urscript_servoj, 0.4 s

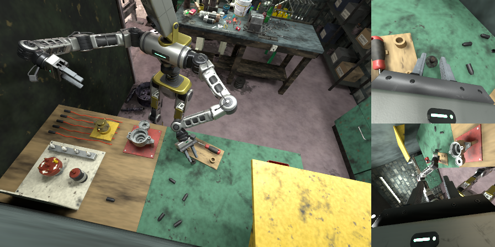R joints 97 33 -66 49 -42 98 28, 537 -139 431, -15 87 -48, 1 -48 -88, 50. L joints 80 60 -111 109 -149 94 128, 447 421 82, 33 71 -62, 91 -42 0, 34. Torso joints 475. Base. Camera 835 490 996, -52 -19 -83, -47 88 9
servoj([1.6880, 0.5698, -1.1543, 0.8585, -0.7372, 1.7022, 0.4892]) # right
rq_move(139) # right
servoj([1.4031, 1.0410, -1.9436, 1.9049, -2.5970, 1.6415, 2.2329]) # left
rq_move(175) # left
set_torso([0.475])
set_base([0.000, 0.000, 0.0000])

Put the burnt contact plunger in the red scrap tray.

servoj([1.3852, 1.0398, -1.9481, 1.8620, -2.6124, 1.5982, 2.2278]) # left
set_base([0.000, 0.000, -0.0003])
